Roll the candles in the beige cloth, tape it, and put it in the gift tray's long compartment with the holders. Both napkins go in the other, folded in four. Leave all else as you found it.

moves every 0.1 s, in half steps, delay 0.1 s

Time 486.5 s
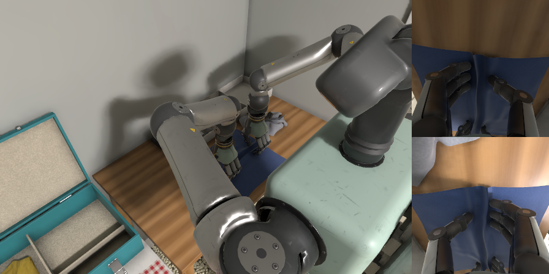C544 R542718463500600499571499430031t500477642i523526645m500526645r477526646e605608464 L511719431501600499429501570031t500523642i523474646m500474646r477474645e478610375

Rt500505500i500495500m500495500r500495500 L499500499500500500500t500494500i500506500m500506500r500506500
R500498497500500497500t500504500i500495500m500495500r500495500 L499498499499500499500t500495499i500505500m500505500r500505500
Rt500504500i500496500m500496500r500495500 L500500497t500495499i500505499m500505499r500505499
R500498497499500499500t500505500i500496500m500496500 L500500497499500499500t500495499i500505499m500505499r500505499
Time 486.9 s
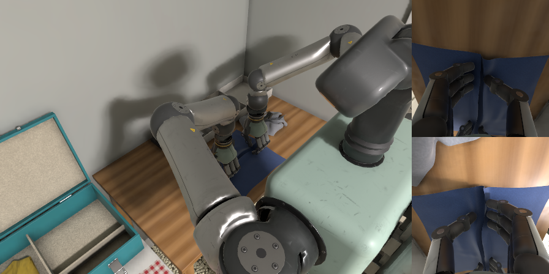C544 R542718463502600498571497430017t500485641i523519645m500519645r477519645e604608464 L511719431502600498429503570016t500515641i523481645m500481645r477481645e478610375

Ri500496500m500496500r500496500
R499498499499500499500t500504499i500496500m500496500r500496500 L500498497499500499500t500496500i500504500m500504500r500504500
Rt500504499i500496500m500496500r500496500 Li500503500r500503500
R499496499499500499500t500504499i500496500m500496500r500496500 L500498497499500499500t500497500i500503500m500503500r500503500
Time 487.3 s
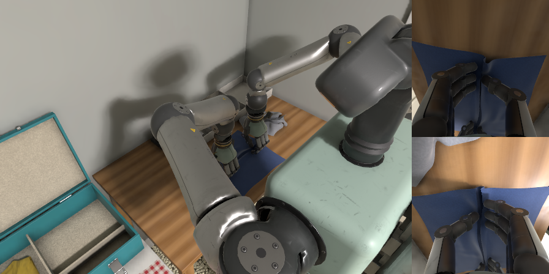C544 R541718463503600497571496430008t500489641i523515645m500515645r477514645e603608464 L511719431503600497429504570007t500510641i523486645m500485645r477486644e478610375

Rt500504499m500496499 Lt500497500i500503500m500503500r500503500
R500498497499500499500t500504499i500497499m500496499r500497499 L500498497499500499500t500497499i500503500m500503500r500503500
Ri500497499r500497499 Lt500497499i500503500m500503500r500503500
R500498497t500503500 Lt500497500i500503500m500503500r500503500
